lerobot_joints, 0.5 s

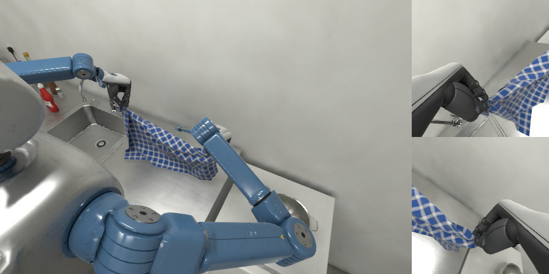R joints 44 46 -52 129 32 -94 62, 635 -173 336, 0 0 -100, 100 0 0, 0, tips 19 54 176, 34 68 177, 8 72 177, -15 61 80, -31 59 72. L joints 72 73 -74 123 63 -62 39, 665 339 404, -1 0 -100, -97 26 0, 0, tips 21 -49 174, 32 -67 177, 5 -62 175, -14 -61 80, -31 -60 72. Torso joints 637. Camera -10 -437 1149, 63 29 -72, 45 -89 3
{"right_j1.pos": 44.2, "right_j2.pos": 45.6, "right_j3.pos": -52.0, "right_j4.pos": 129.4, "right_j5.pos": 32.4, "right_j6.pos": -93.7, "right_j7.pos": 61.7, "right_grip.pos": 0, "right_thumb_x.pos": 19.1, "right_thumb_y.pos": 54.5, "right_thumb_z.pos": 176.1, "right_index_x.pos": 33.6, "right_index_y.pos": 68.0, "right_index_z.pos": 177.4, "right_middle_x.pos": 8.3, "right_middle_y.pos": 72.4, "right_middle_z.pos": 176.7, "right_ring_x.pos": -14.5, "right_ring_y.pos": 60.6, "right_ring_z.pos": 79.6, "right_little_x.pos": -31.2, "right_little_y.pos": 59.4, "right_little_z.pos": 72.2, "left_j1.pos": 72.2, "left_j2.pos": 73.2, "left_j3.pos": -74.1, "left_j4.pos": 122.6, "left_j5.pos": 62.7, "left_j6.pos": -61.6, "left_j7.pos": 39.2, "left_grip.pos": 0, "left_thumb_x.pos": 21.2, "left_thumb_y.pos": -49.4, "left_thumb_z.pos": 174.3, "left_index_x.pos": 32.3, "left_index_y.pos": -66.7, "left_index_z.pos": 177.0, "left_middle_x.pos": 4.7, "left_middle_y.pos": -62.2, "left_middle_z.pos": 174.6, "left_ring_x.pos": -14.2, "left_ring_y.pos": -60.8, "left_ring_z.pos": 79.5, "left_little_x.pos": -31.4, "left_little_y.pos": -59.7, "left_little_z.pos": 72.0, "t1.pos": 637.1}

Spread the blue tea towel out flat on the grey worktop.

{"right_j1.pos": 42.4, "right_j2.pos": 43.0, "right_j3.pos": -54.0, "right_j4.pos": 118.9, "right_j5.pos": 29.2, "right_j6.pos": -85.3, "right_j7.pos": 58.1, "right_grip.pos": 0, "right_thumb_x.pos": 25.4, "right_thumb_y.pos": 87.1, "right_thumb_z.pos": 163.3, "right_index_x.pos": 28.4, "right_index_y.pos": 53.7, "right_index_z.pos": 171.1, "right_middle_x.pos": 7.3, "right_middle_y.pos": 58.5, "right_middle_z.pos": 169.1, "right_ring_x.pos": -14.8, "right_ring_y.pos": 60.5, "right_ring_z.pos": 79.7, "right_little_x.pos": -30.4, "right_little_y.pos": 59.1, "right_little_z.pos": 72.5, "left_j1.pos": 69.8, "left_j2.pos": 69.7, "left_j3.pos": -77.7, "left_j4.pos": 116.9, "left_j5.pos": 58.1, "left_j6.pos": -56.4, "left_j7.pos": 39.3, "left_grip.pos": 0, "left_thumb_x.pos": 24.3, "left_thumb_y.pos": -73.4, "left_thumb_z.pos": 165.2, "left_index_x.pos": 28.6, "left_index_y.pos": -53.8, "left_index_z.pos": 171.3, "left_middle_x.pos": 7.5, "left_middle_y.pos": -54.8, "left_middle_z.pos": 169.2, "left_ring_x.pos": -14.3, "left_ring_y.pos": -61.2, "left_ring_z.pos": 79.3, "left_little_x.pos": -30.8, "left_little_y.pos": -59.7, "left_little_z.pos": 72.0, "t1.pos": 637.3}
